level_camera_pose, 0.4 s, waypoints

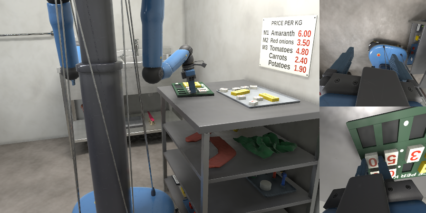R 177 360 1452, 18 98 1, -6 0 100, 29. L -507 334 1620, 0 100 0, 100 0 -5, 94. Base. Camera 1216, -1 30 95, 100 3 0
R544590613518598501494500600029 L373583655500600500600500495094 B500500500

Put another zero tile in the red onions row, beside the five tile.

R544590613518598501494500600044
